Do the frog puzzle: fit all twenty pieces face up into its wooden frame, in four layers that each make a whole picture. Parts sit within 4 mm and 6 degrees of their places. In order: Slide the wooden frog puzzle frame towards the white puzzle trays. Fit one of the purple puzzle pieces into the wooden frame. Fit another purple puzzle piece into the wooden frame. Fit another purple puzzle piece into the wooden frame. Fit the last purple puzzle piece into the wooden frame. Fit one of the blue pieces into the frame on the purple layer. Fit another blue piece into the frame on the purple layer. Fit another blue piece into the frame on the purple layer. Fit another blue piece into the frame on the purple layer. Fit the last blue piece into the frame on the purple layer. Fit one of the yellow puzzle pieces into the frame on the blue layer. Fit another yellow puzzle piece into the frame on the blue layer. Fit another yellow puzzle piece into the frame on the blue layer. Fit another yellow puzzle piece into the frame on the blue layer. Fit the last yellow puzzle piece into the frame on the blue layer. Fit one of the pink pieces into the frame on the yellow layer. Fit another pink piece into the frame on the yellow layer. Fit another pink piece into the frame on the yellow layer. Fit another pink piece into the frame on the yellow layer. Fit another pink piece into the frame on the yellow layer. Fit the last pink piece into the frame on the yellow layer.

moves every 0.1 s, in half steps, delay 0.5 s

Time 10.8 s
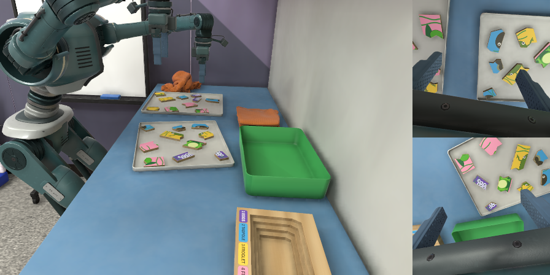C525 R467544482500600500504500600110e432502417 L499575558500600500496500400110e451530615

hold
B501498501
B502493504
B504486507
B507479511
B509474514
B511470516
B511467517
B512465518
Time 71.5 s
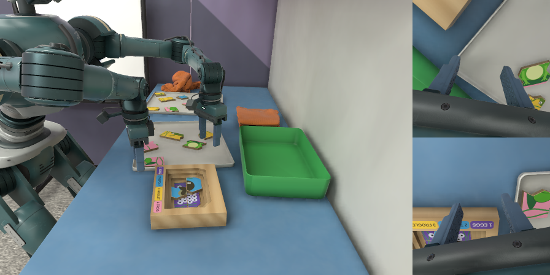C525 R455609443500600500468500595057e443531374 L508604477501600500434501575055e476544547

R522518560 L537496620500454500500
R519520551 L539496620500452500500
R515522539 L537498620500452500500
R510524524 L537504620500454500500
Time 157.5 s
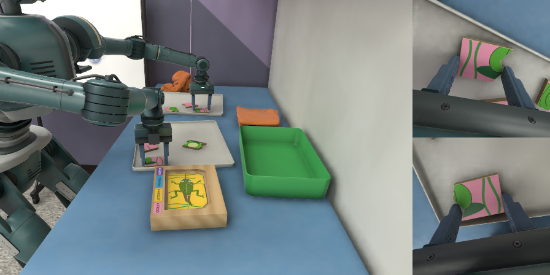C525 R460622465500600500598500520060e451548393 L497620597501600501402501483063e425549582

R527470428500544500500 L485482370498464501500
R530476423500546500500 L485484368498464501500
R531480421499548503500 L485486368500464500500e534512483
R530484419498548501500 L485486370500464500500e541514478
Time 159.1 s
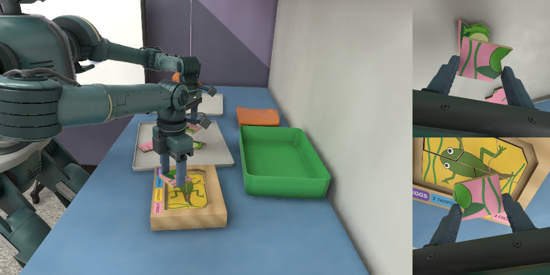C525 R482605409499600500554501416060e435538351 L486606493500600501457501410063e452559558

R516516457500526500500 L485504370499466498500e530488385
R510518474500514500500 L487508382500468500500e515498392
R506516487500508500500 L488516397498472501500e505506404
R501510496 L491520427498480501500
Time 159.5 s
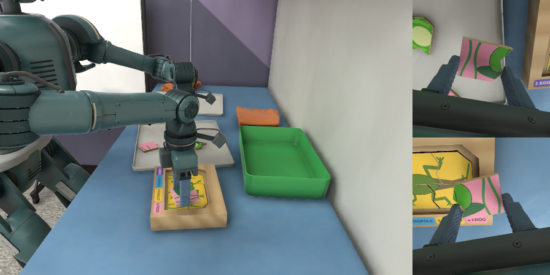C525 R488606393499600500523500403060e431538346 L484606465500600501482501402063e462564535

R500502500 L497520457497488499500
L499514484
hold
L500500500
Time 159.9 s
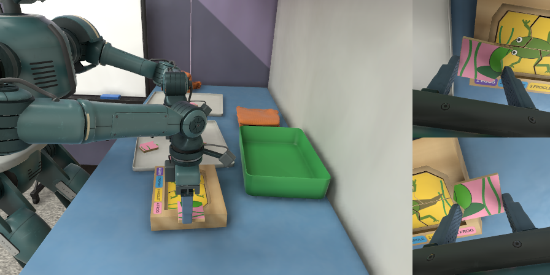C525 R490610387499600500510501400060e430539345 L481608440500600502505502400063e466563512

R500500500
L500502500
L499510503
L497518503503500501500
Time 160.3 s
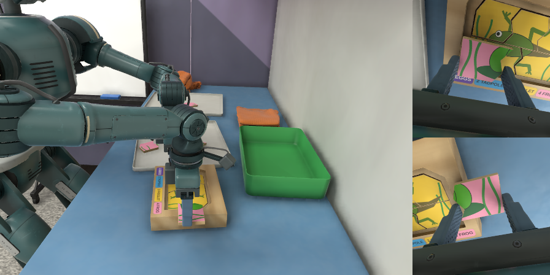C525 R490610387499600500509500400060e430540345 L480611434501600501511501401063e466565507

L497520503
L498516501
L499508503
L499504503
hold
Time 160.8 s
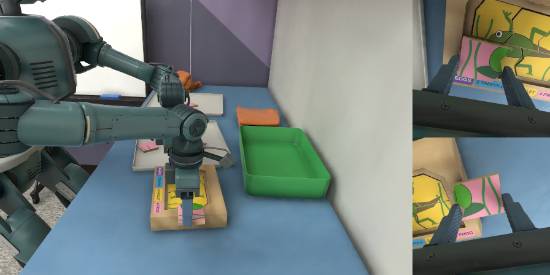C525 R490610387499600500509500400060e430540345 L480613434500600501511501401063e466565507

L498502501
hold
L498502501
hold
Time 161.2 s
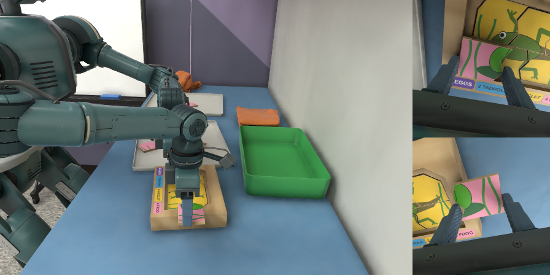C525 R490610387499600500509500400060e430540345 L480615435500600502510502401063e465567507

hold
hold
L498500501500500500510
L498500501500500500504
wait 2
R499498503 L502494499
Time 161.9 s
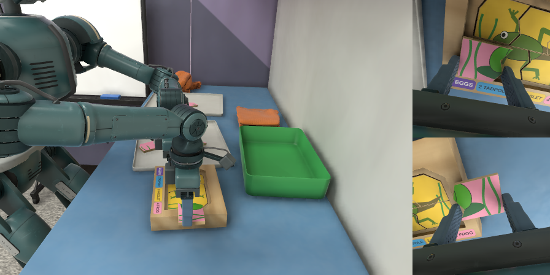C525 R490610387499600500509500400060e430540345 L479615435500600502510502401063e465567507

R497494505 L501484497
R494492513 L502474508500510500500
R488492523 L505470530500526500500
R483494533 L512472557500546500500
R480494542 L517480579500566500500
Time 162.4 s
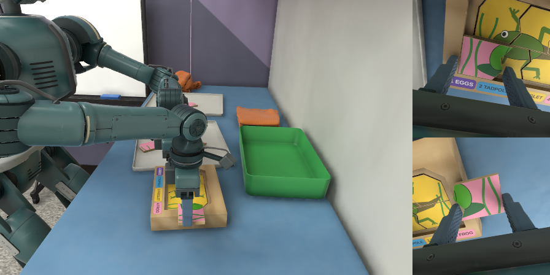C525 R490610387499600500509500400060e430540345 L479615435500600502510502401067e465567507

R477498545 L520490594500578500500
R476500548 L521496603502586499500
R476504543 L521502605503590501509e485474597
R481506538 L521504605503590501500
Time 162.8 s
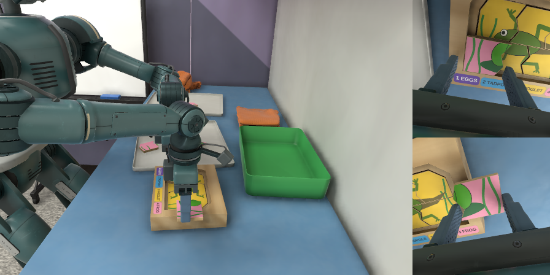C525 R489609390500600500509500400060e430539345 L480610439500600502498502400067e466564513

R487508525 L521508605501590502500
R492508515 L521510605501590502500
R495508510 L521514605500590500500
L521518605500590500500
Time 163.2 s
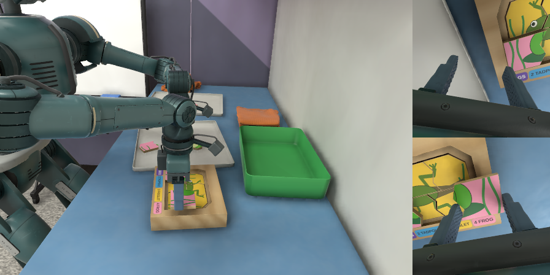C525 R484608400500600500509500400060e432539348 L484608459501600502443502418068e465560533

L519522597503584501500
L517526585503574501500
L513528565500558500500
L507528542500536500500
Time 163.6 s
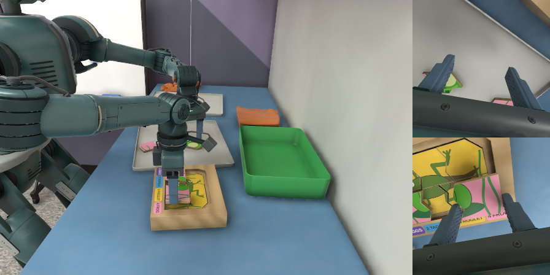C525 R481610405499600500509500400060e434540349 L489609481501600501405501469076e457556552

L504520520502518499500
L502510506
L501502502500502500500
hold
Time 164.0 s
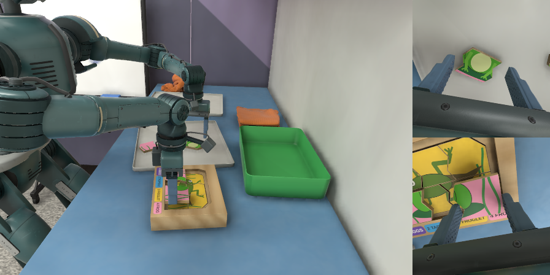C525 R481610405499600500509500400060e434540349 L492614501501600501403500526076e449554563

hold
R499508498499500498500 L499514498
R501518496 L497526499499500503500
R499520496 L497528499
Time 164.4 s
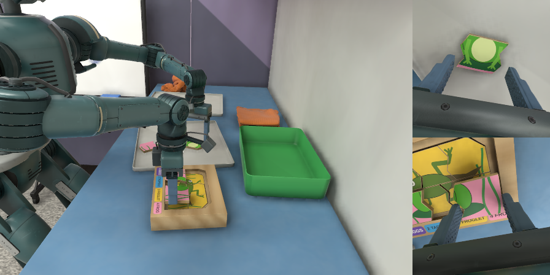C525 R481610405499600500509500400060e434540349 L493618505501600501407500538076e448555564

R499516498 L500520500
R497510499 L500514500
R499504496
L500502500
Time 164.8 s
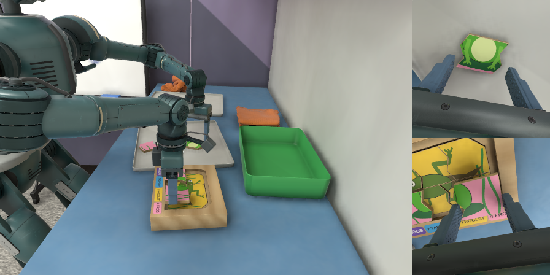C525 R481611405500600500509500400060e433540349 L493620505500600501407500538076e448556564

hold
R500500500
L500500500500498500483
hold
